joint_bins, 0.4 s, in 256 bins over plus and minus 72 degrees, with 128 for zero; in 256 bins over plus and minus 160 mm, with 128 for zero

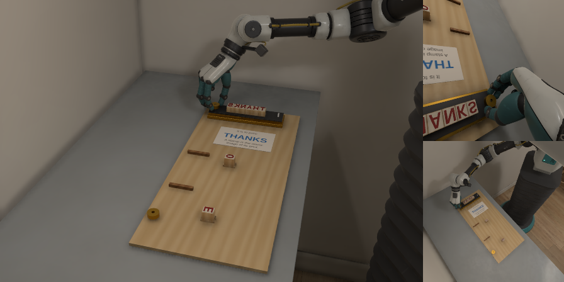R joints 6 54 80 71 -57 -30, 446 -535 44, -1 0 -100, 96 28 -1, 21, tips 15 29 124, 24 65 125, 7 65 125, -10 41 65, -21 39 59. Torso joints 398. Base. Camera 774 592 654, -23 -82 -53, -96 26 1

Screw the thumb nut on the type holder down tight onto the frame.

119 119 143 71 129 210 12 128 131 126 127 127 126 127 125 127 128 128 124 129 128 125 128 128 128 128
